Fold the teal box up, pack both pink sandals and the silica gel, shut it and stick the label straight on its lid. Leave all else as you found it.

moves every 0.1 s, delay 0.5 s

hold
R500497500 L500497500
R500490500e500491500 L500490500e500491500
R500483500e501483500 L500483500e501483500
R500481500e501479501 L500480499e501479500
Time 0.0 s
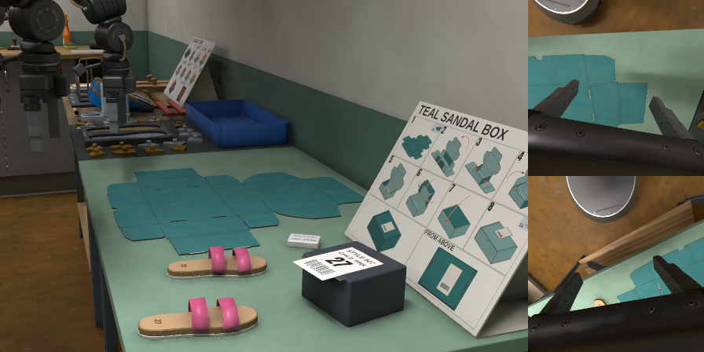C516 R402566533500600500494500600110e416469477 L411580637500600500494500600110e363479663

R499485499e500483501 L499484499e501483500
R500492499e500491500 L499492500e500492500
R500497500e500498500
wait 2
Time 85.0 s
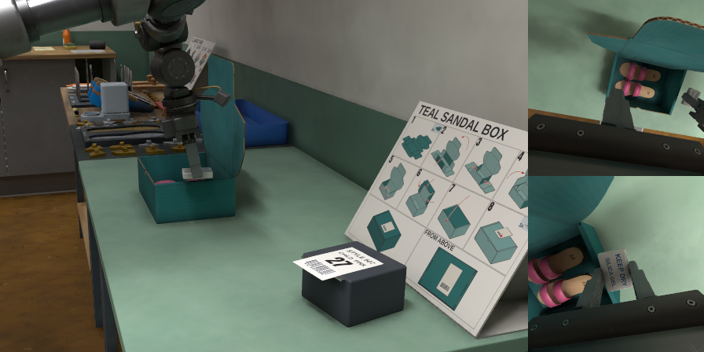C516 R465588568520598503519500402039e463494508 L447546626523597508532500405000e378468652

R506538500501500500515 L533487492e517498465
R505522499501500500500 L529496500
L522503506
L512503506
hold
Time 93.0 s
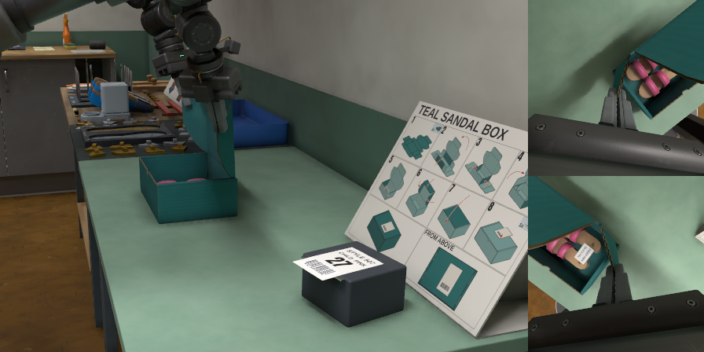C516 R477566567519593532590497456002e465485485 L454566639534593485453504412001e374492670

R487505510506527496500e474486544 L495505485498473493500
R487506505506519492500e474488539 L493507488499481490500
R487508501506511489500e475491535 L491510492501489488500
R487511498505505487500e476497534 L489512494503496486500e510501492
R487512497504501486500e473500538 L487513496505499486500e512499489
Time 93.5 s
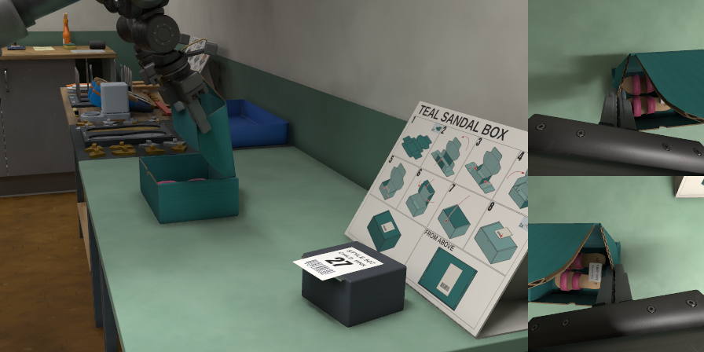C516 R469567572541589521549497413002e460482503 L450567630546589508512503401001e376491668

R488512495503497486500e469501539 L488514498505502487500e513504490
R491511494501495487500e472506535 L490513499506504489500e512511493
R495507497500496492500e483507522 L493509500504504494500e507509495
R498503499 Le502503499
hold
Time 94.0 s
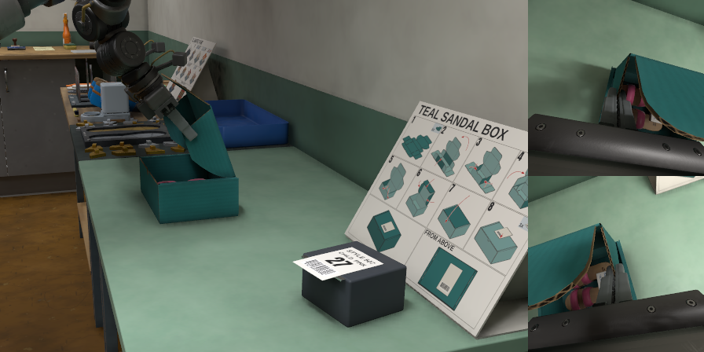C516 R463572573562576519526502403002e446477524 L446571625562576522535498407001e384490661

hold
hold
hold
R499499501
R499498502
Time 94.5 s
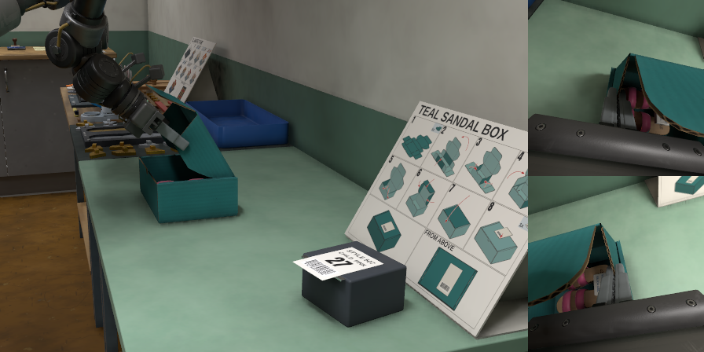C516 R460576572572565524531500405002e435479538 L442575625573564524531500405001e389492657

hold
R499499501
hold
hold
R499500501500500500524
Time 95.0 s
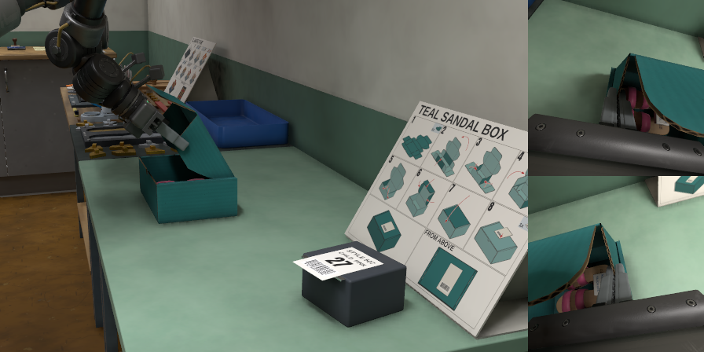C516 R460576572572565524531500405002e435479538 L442575625573565524531500405001e389492657

hold
hold
hold
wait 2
R497496499
R488486496
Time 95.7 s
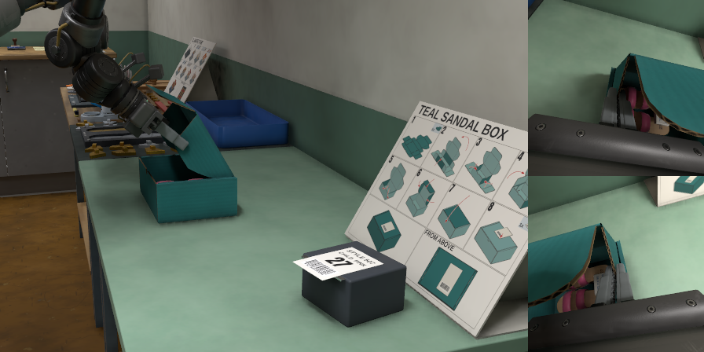C516 R459575572572565523531500405012e434479538 L442575625573564524531500405001e389492658

R484477490499500502474
R495473478497499509500
R509469473495499516500
R511461483494500522500
R505455500492500525500
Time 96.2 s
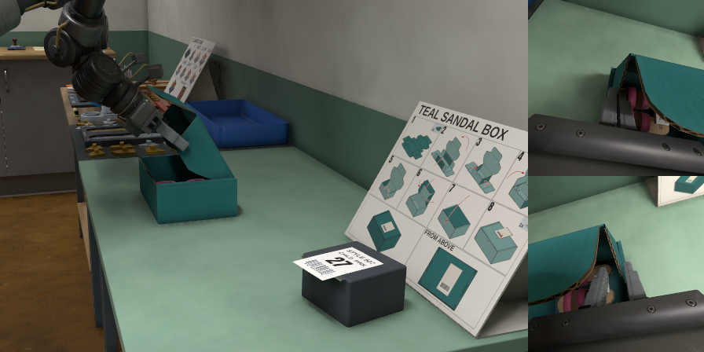C516 R459575572572565523531500405026e434478538 L442575625573565524531500405001e389492657

R497460519491499527500e504485467
R491472534491499527500
R488489543491500527500
R488504542493500524500
R492516530496500515500
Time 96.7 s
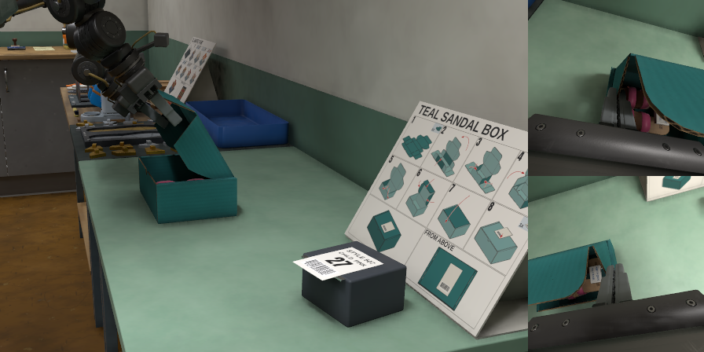C516 R458559563557580519531500405000e442463514 L442575625572565524531500405001e389492657

R496520515499500506500 L500502500500499501524
R498513505
R500504501
hold
L500500501499500501500
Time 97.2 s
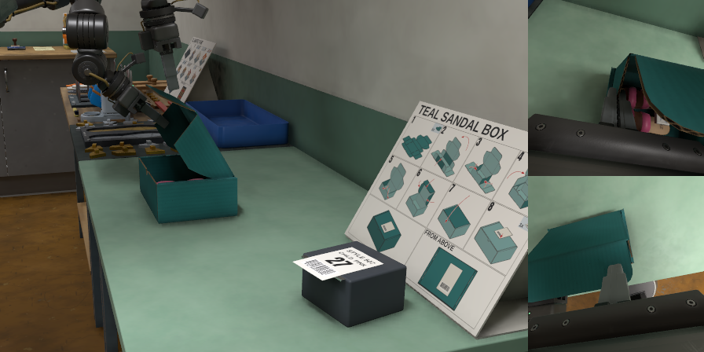C516 R453548580513599504532500405000e442464516 L442575625573565523531500405001e389492658

hold
L497496499
L488486496e501475486
L480479501500500501500e491468492
L481479521499499505500
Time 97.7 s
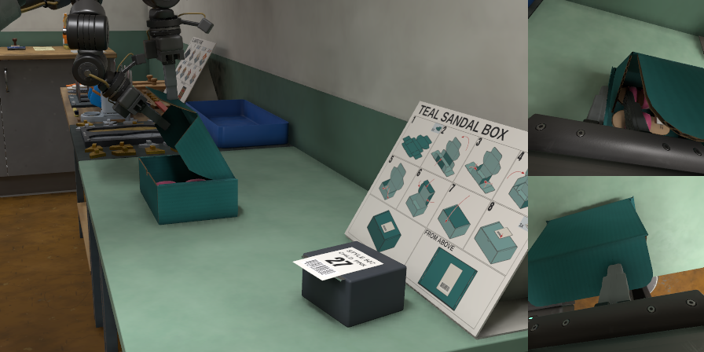C516 R452553583508600503532500405000e443468520 L442575625572565524531500405025e390492657

R497503499 L491485540497499510500
R490512500 L511493542495499514500
R484521498499500499500 L532498530494500516500
R484527492501500497500 L550502512495500516500
R485529490503500494500 L558507496496500514540e538502475
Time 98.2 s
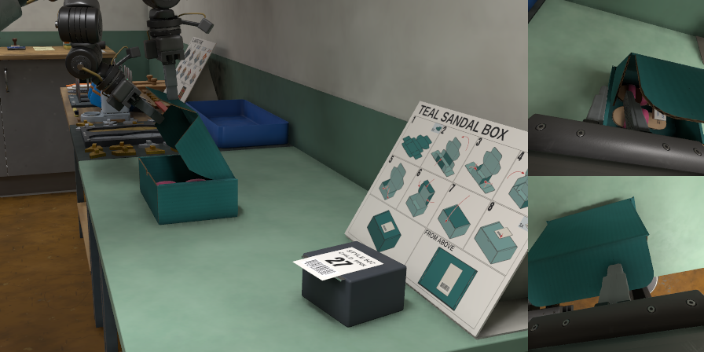C516 R452553584508600503533501405000e443468520 L438571624572566523531500405025e388485655

R486528491503500492500e500506506 L556515482497500510540e549505466
R487523495503500491500e497505510 L549522473498500506540
R491513499e498503507 L544528467499500503540
L539533464500500501540
R501501500 L531540464500500500540
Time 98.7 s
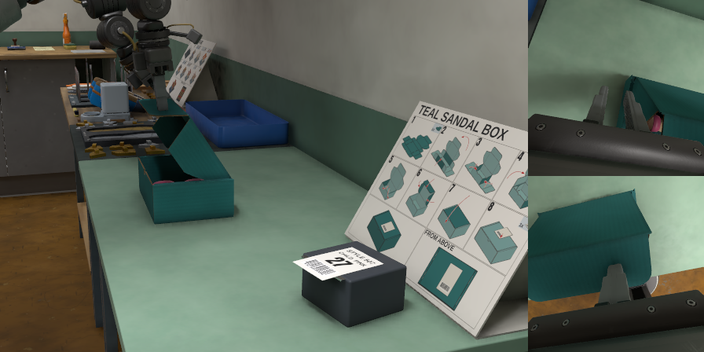C516 R446560583510599503533500405000e445471520 L447567641553583518533500405025e372488669

L521545469501500500540
L509542479501500500529
L500532489
L498517495
hold
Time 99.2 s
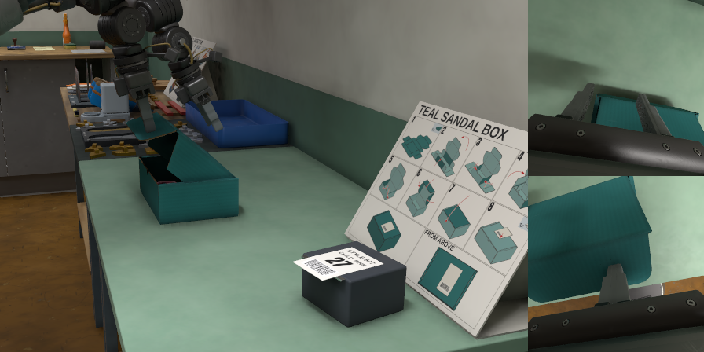C516 R441570580521597507532500405000e444473523 L473579628543589514532499405066e397495650

hold
R496485497500499500500 L498503499500499500500
R491474494500498499500 L497505500500498500500
R485490492501498497500 L497504500500498499500
R481516492502499495500
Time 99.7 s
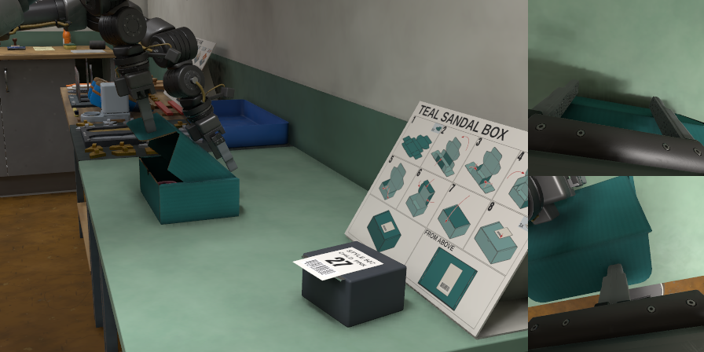C516 R441570580521597507532500405000e445473523 L478597618543589515533500405110e406508642

R487530496503500491500 L499502500501500498500
R495532499504500488500
R500528500504500487500 L500501500501500498500
R502523501504500488500 L500499500501500497500
R505519502503500492500 L500499500501500497500
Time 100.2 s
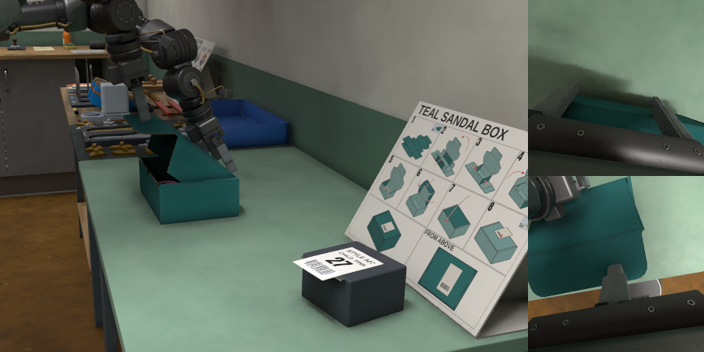C516 R437564577523597509534500406000e443469521 L478597618542589515534500406110e406508642

R509517503e499512509 L501499500501500498500
R512517504 L501500500501500498500
R513516504 L501500500501500498500
R514514504 L500501500501500498500
R515512505 L500501500
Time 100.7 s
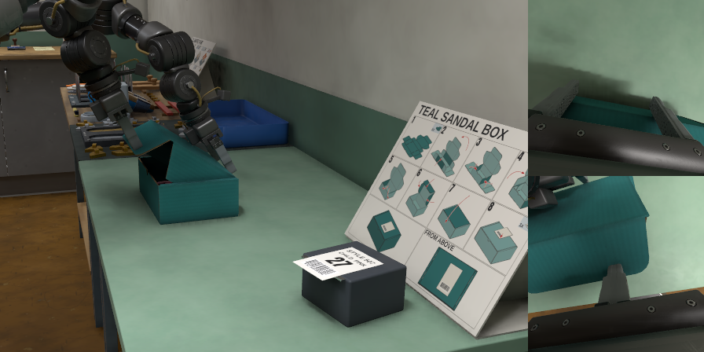C516 R434579576542590515535500406000e438476534 L477598618545588516534500406110e405509643

R510508503 L500501500500500499500
hold
hold
hold
R506500501500499500500 L500501500
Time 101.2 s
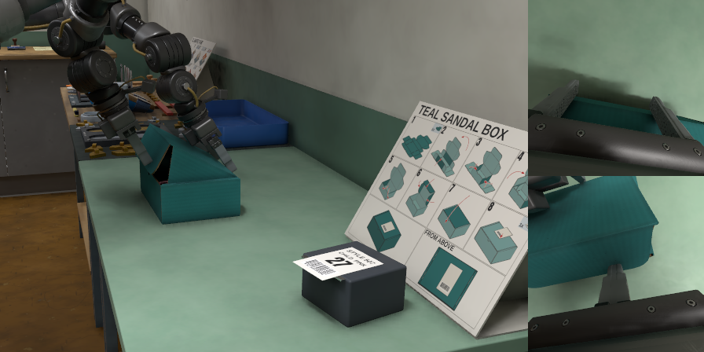C516 R440587579544588516535500406000e440483536 L478597618549585518535500406110e405509643

R511500502 L501501501501499499500
R509500502500499500500 L501500501502499495500
L501500500503500491500
L501500500504501490500e499501502
L500500500504501491500
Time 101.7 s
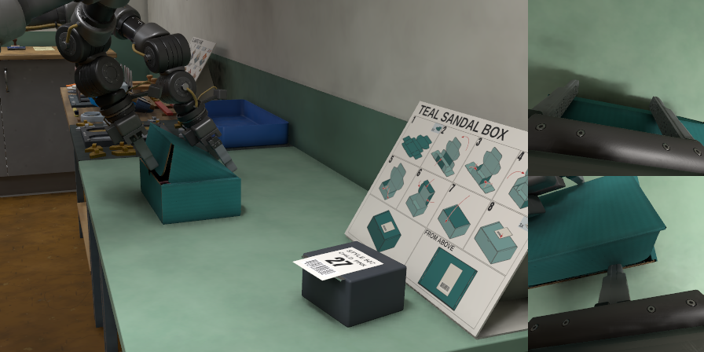C516 R442589579544588516535500406000e441485536 L478597618550585518535499406110e405509644

L500500500
L500501500501500498500
hold
hold
R492494494 L499502499
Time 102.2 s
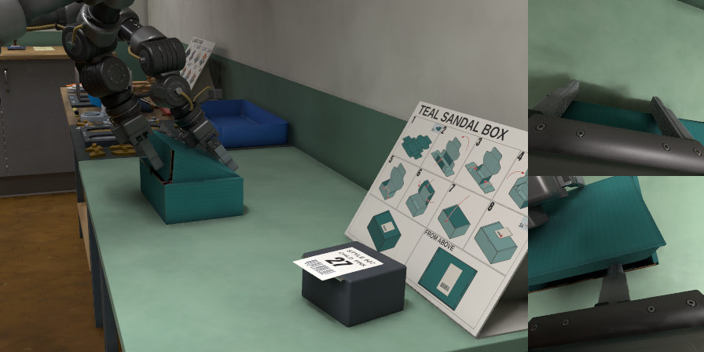C516 R444589580543588517536500407000e443486535 L478597618557579522536499407110e404510644

R485490484500500501526 L499502499501501498500
R494491468498500506500 L500501500503501493500
R510494454495500512500e531489450 L500500500505501488500
R522496445496501514500e539492432 L502499500507500485500
R527496441499501513500e539496420 L501496499506500485500
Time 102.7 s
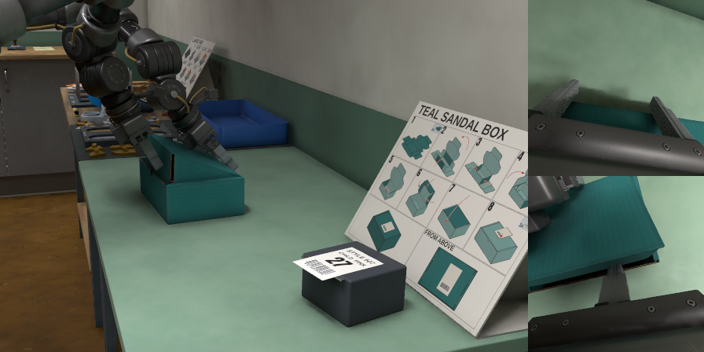C516 R444589580543588517536500407000e443486535 L479596619561576523537500407110e404510644

R529496443504502509500e533501414 L498483498504500490500
R530496445508504505500e525506410 L493471496501500497500
R531496446511505502500e517513404 L484471490497500509500
R533496447513506500500e508519397 L474480485493500521500
R534497446515507499500e496527390 L469486481490500528500
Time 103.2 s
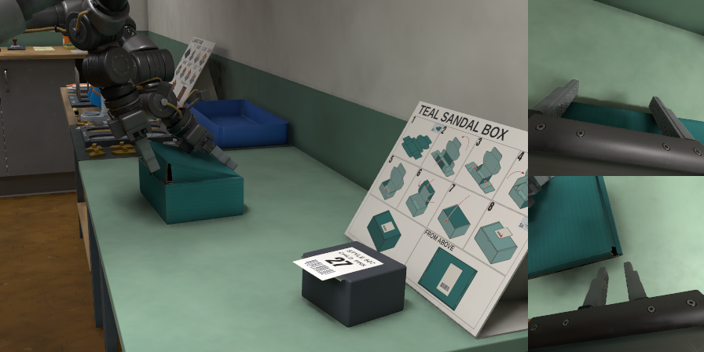C516 R446585561531594513535501406026e453480516 L478595619571565527536500407110e404512645

R534498446517508499500e481535386 L466488479489500530500
R533499446518508500500 L461492476489500529500
R533499447519508500500 L455496474490500528500e500485492
R533499447519508499500e443554411 L452502472491500526500e502486489
R533499446520509499500e438549428 L454508474492500523500e503490490
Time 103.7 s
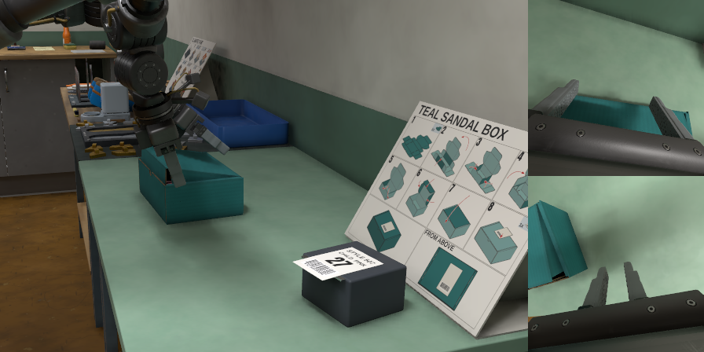C516 R463583532524594526528518406026e465485466 L472585615567570525536500407110e403503645

R533499445520509499500 L469520483494500515500e505505495
R534498446520509499500 L486529492497500507500
R534499447520509499500 L496526498499500503500
R535500446520509499500 L499517500
R534499445520509499500 L500511500
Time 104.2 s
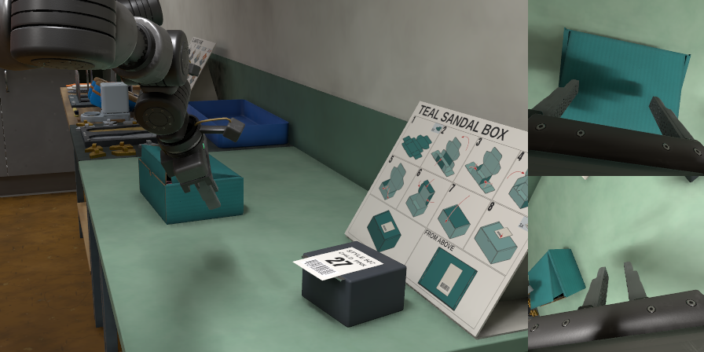C516 R481583504530580552515549414026e447509410 L451581602524597509536500407110e402493641

R533499445520509499500 L500510500
R530499452518508499500
R525499461515507499500
R514499478509504499500 L500501501
hold
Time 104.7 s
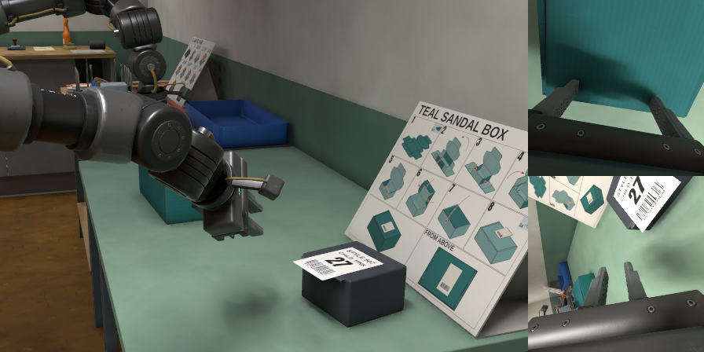C516 R500582475540557572503577437026e422523390 L443592597510599504536500407110e405498640

hold
hold
R504509505507498501500 L501486501
R506519508514496502500e534511521 L504472502500500500460
R505524511516495503500e539526527 L517468505499499501460
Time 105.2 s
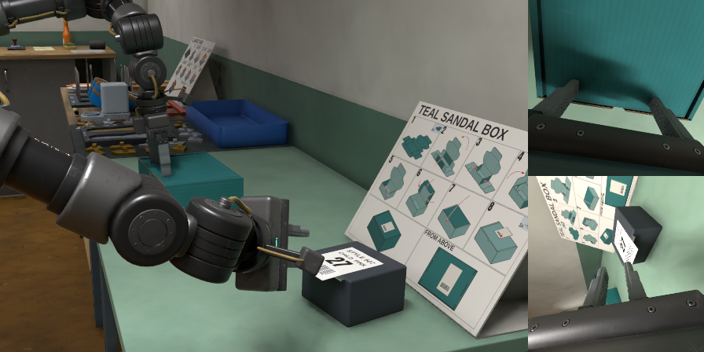C516 R513582452550535579498592461026e421525390 L443595597510599504536500407110e405500640

R504526512517495503500 L528473510499498503460
R504524517517494502500 L535476513499498504460
R505522521516495502500 L536479513499498503460
R507515524510497502500 L532482511499499502460
R508506524 L525486510499499502460
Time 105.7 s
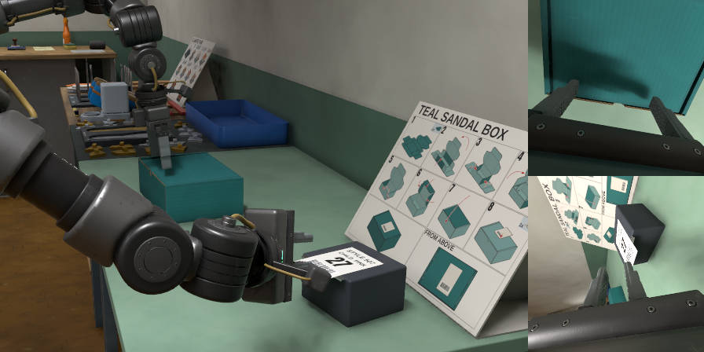C516 R515585454548527583497595470026e428526394 L443589597510599504536500407110e404496640

R506499516 L513492506499499501460
R502499506 L503497503500500500470
hold
R500500500500500500474 L500500499
hold
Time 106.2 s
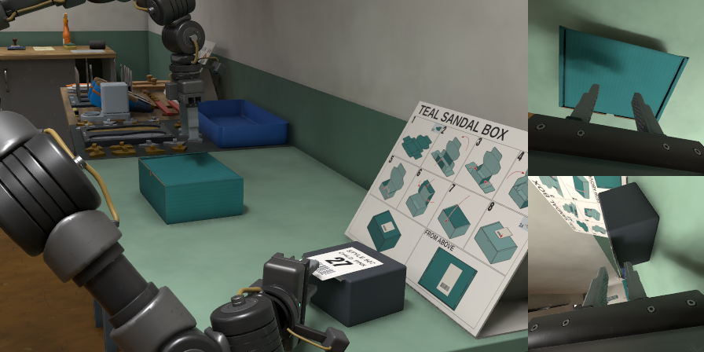C516 R518597463539507592493600495026e441552411 L460576603504600502539500408044e406490632

hold
R500499500
hold
hold
hold
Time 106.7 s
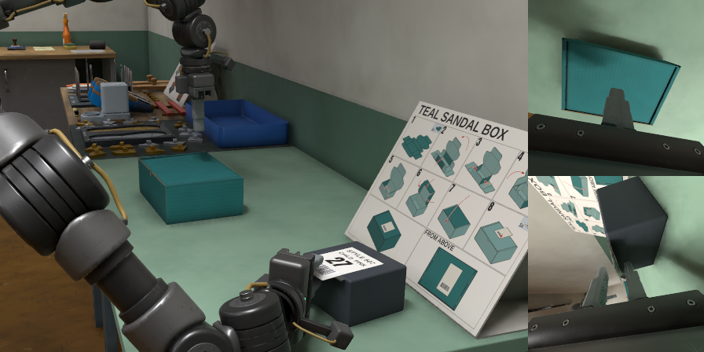C516 R519596467539506592494600496026e443552413 L463574605503600501539500408000e407490630

hold
hold
hold
R500500499 L499500501
hold
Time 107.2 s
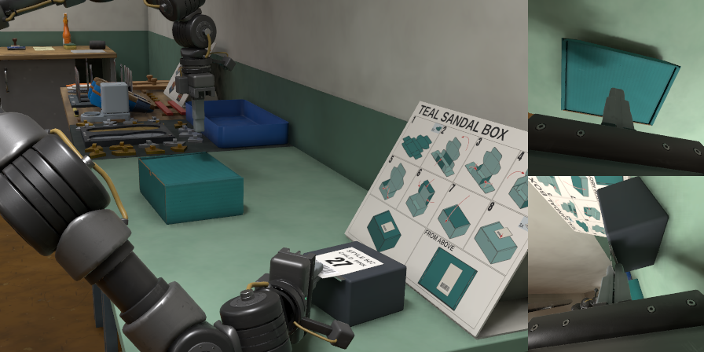C516 R519596467539506592494600496000e443552413 L464574605503600501539500408000e407490630

L499500501
hold
hold
R501487500
R501472503
R495460516
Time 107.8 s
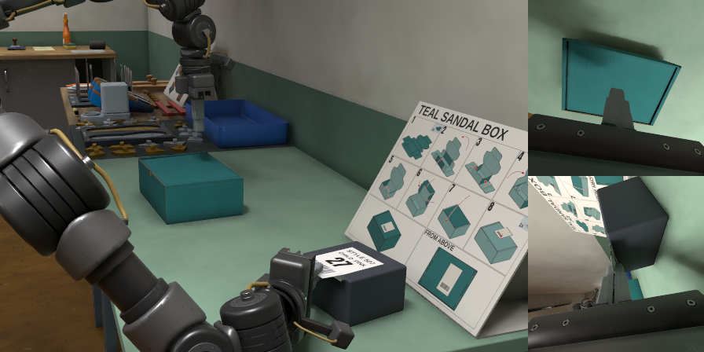C516 R519596467539506592494600496000e443552413 L463574605503600501539500408000e407490630

R485461531500501500500
R476472545500501500500
R470485552500501500500
R468494555500501500500
R468499556500502500500
R468500557500502500500
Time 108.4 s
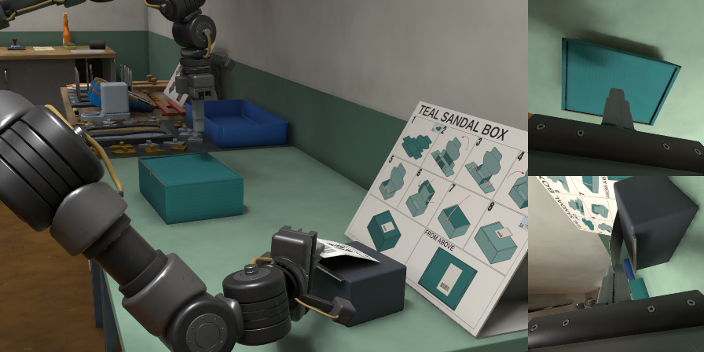C516 R519587470539506592494600496000e442540407 L463575605503600501539500408000e407490630

R468500556500502500500
R467500556500502500500
R467501555500502500500
R468500556500502500500
R468500556500502500500
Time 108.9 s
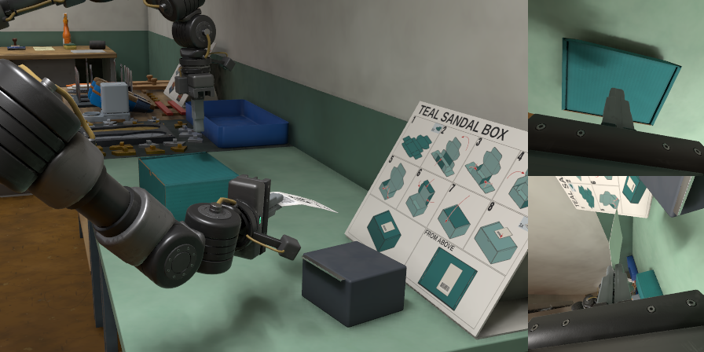C516 R504579497542506591494600497000e439531403 L463574605503600501539500408000e407490630

R467501557500503500500e525530545
R467501556500503500500e523533551
R468501555500502500500e518536555
R468500556500502500500e512541561
R468500556500503500500e504546565
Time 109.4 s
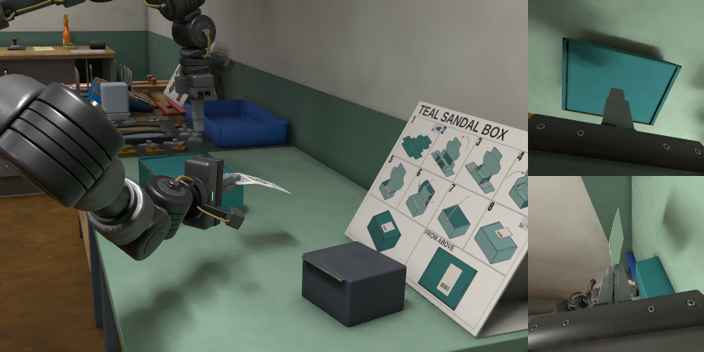C516 R486579526546506589494600497000e448539414 L463574605503600501539500408000e407490630

R467501557e496547569
R470503556500502500500e490541568
R473504555e486534566
R477505549e485525556
R483505538e487517542
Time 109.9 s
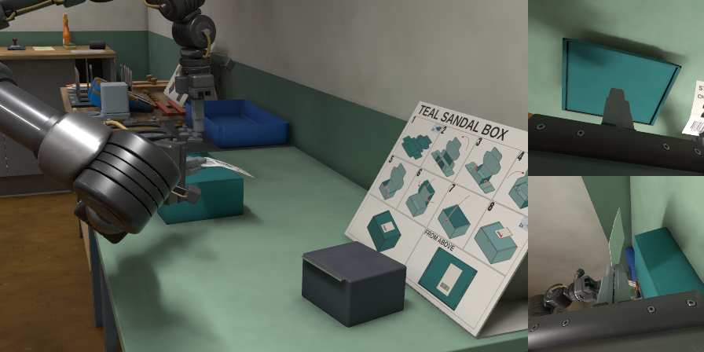C516 R468579556550506587494600497000e459558442 L463575605503600501539500408000e407490630

R491503520e493508523
R497501506e498502508
Re500499501
hold
R499501500 L500501499
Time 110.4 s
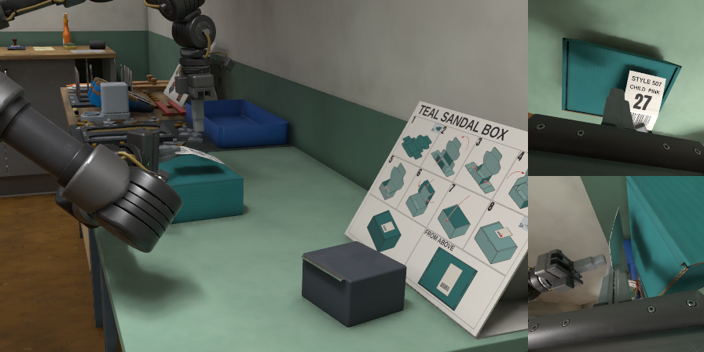C516 R453581586552506585493600497000e453578477 L463574605503600501539500408000e407490630

R498508500 L503510496
R497516499 L506521492
R498520498 L509529489500499500500
R499518499 L509531489
R499510500 L506528493
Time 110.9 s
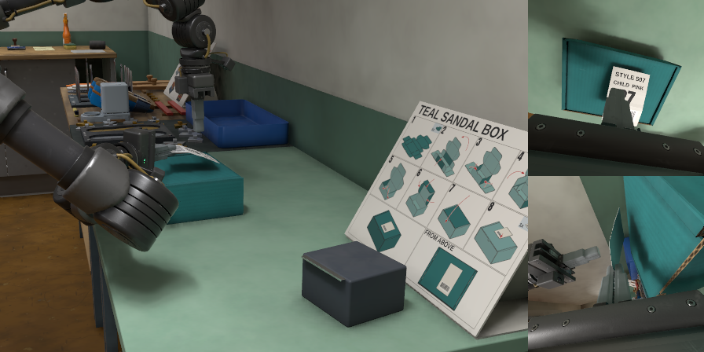C516 R450582591552506585493600497000e452580482 L463574605503600501539500408000e407490630

R499503500500499500500 L502524497e504513497
L500520500
R500500500500500500512 L500516500
L500509499
L500506499
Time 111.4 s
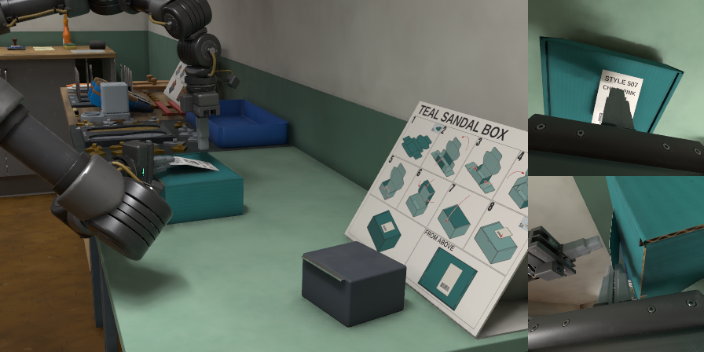C516 R449589591552506585493600497000e449583481 L467586601503600501540500408000e411498626

hold
R500500497
R491500484e496506491
R484498468e486516476 L500504499
R490491460500501500500e486514462 L499498499
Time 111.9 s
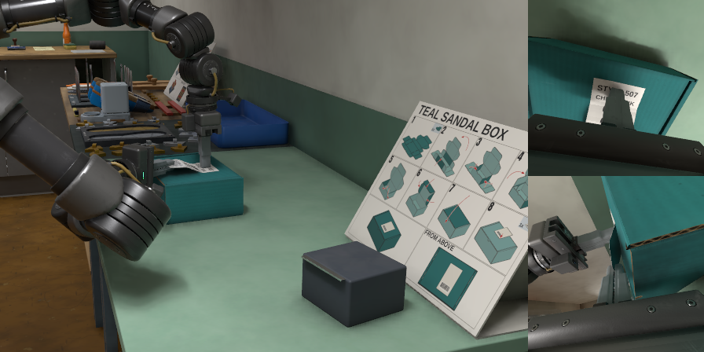C516 R449590591552506585493600497001e449583481 L467594600503600501540500408000e413503625

R501484457501501500538e495501457 L496492498
R511481455e507485453 L483493493
R517483452e513473447 L472499489
R523487452e514464443 L478507492
R528490454e512457443 L491511497
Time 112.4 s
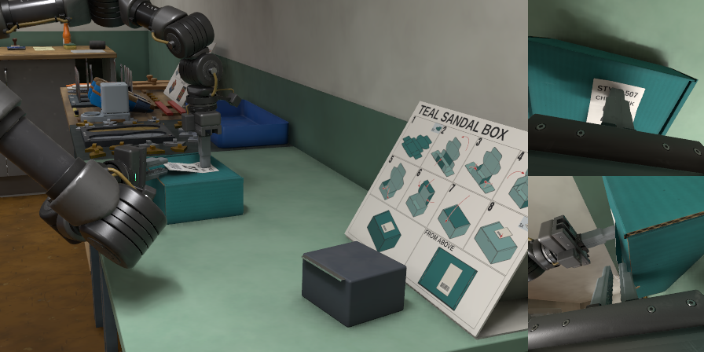C516 R445590584552506585493600497012e447586476 L467594600503600501540500408000e413503624

R527493460e507459450 L499508499
R523494467e503464460 L500504499
R514497481 L499498499
L496492498
R500500500 L484492494
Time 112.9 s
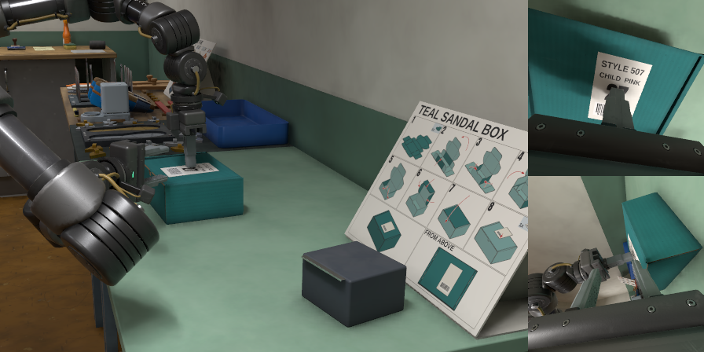C516 R452581559552506585493600497050e450577449 L459594597504600501540500408000e411501630

L472498489
L478507491
L491512496
L499510499
hold
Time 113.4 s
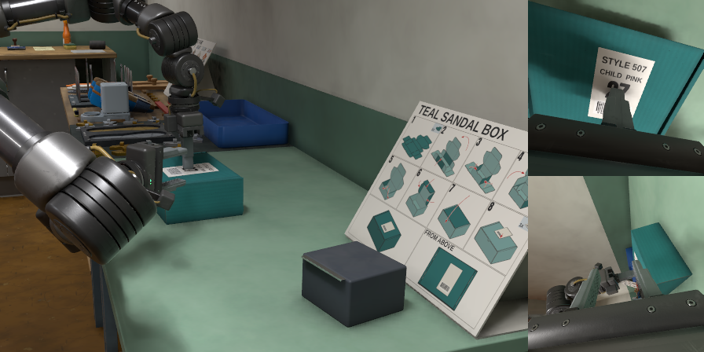C516 R461579545552506585493600498050e452562432 L458593596503600501540500408000e410501630

hold
hold
hold
R502500501
hold
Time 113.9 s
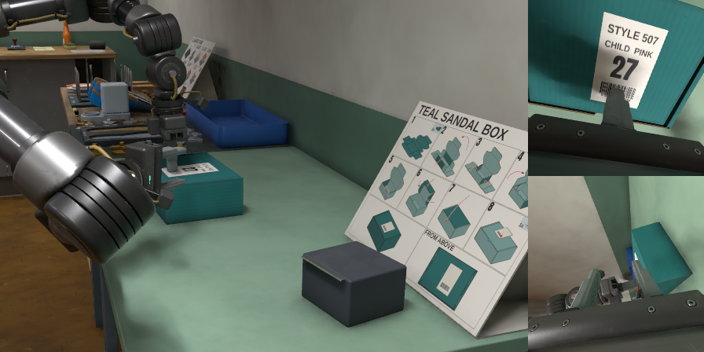C516 R461579545552505585493600498050e451562432 L450595593503600501540500408000e409502633

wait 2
L500491500
L501476501500500500540
R500500500 L504464507500500500540
L506461513500500500540e490470502
L509466522500500500540e488468502
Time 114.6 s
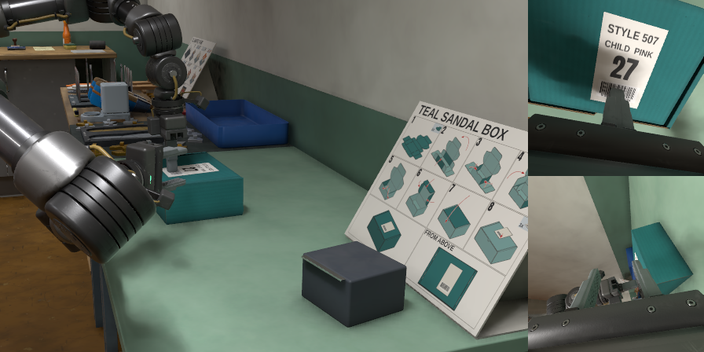C516 R461579545552505585493600498050e452562432 L450595593503600501540500408000e409502633

L513473529500500500540e488474504
L513480528500500500532e491484504
L511485523
L506491513
L501497504
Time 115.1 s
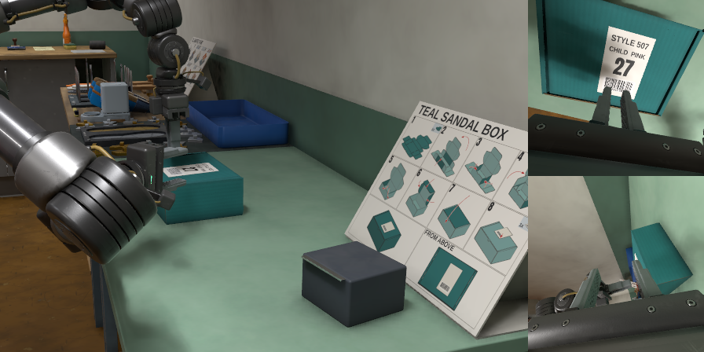C516 R461579545552505585493600498050e452562432 L451582595503600501540500408023e406493634

hold
hold
hold
hold
hold
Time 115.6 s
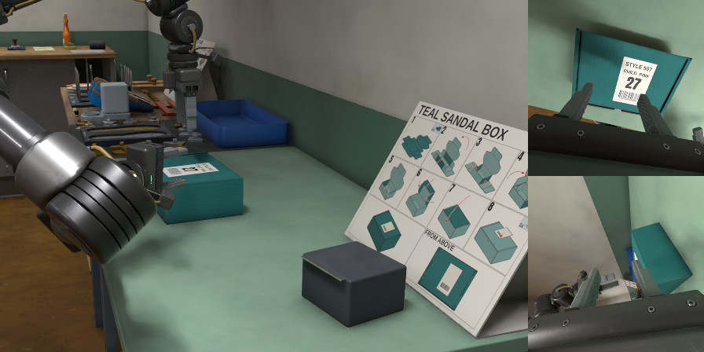C516 R462579546552506585493600498050e452562432 L456572608503600501540500408070e402484635

hold
hold
hold
hold
hold
